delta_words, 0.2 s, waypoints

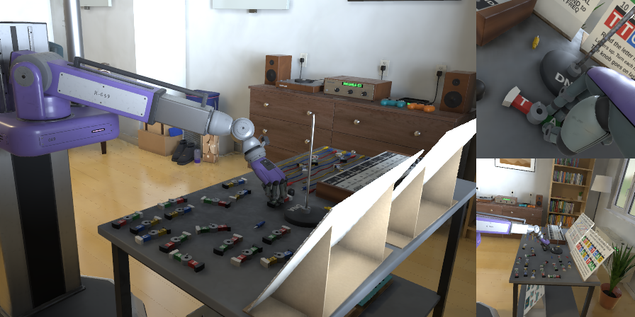R 125 508 1167, 7 99 7, 72 0 -70, 8, tips 15 37 121, 23 60 122, 6 60 122, -8 29 68, -17 30 59. Base. Camera 525, 1 31 95, 100 -3 0

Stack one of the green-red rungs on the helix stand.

R up 17 close 8t502514494i499491497m499493497r500500496l500500498 B500500500
